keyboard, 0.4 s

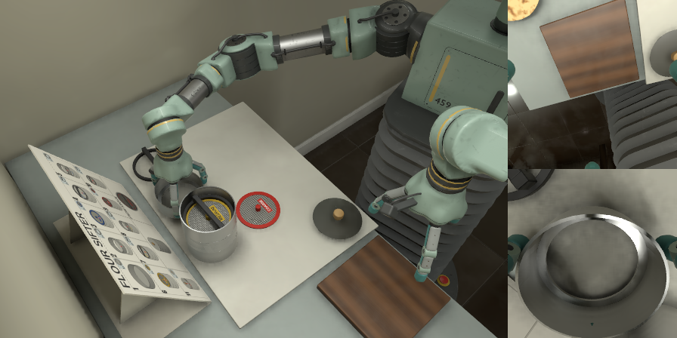R -185 887 658, 1 100 0, 89 -1 -45, 120, tips 0 -69 148, 59 34 147, -57 33 147. L 289 655 400, 0 100 0, -79 0 62, 142, tips 0 82 147, 71 -41 147, -71 -41 147. Base. Camera 1795, 0 77 64, 100 -1 0

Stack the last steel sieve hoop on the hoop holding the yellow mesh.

R> r16 s1 x16 thumb 0 6 0 index -6 -3 0 middle 5 -3 0
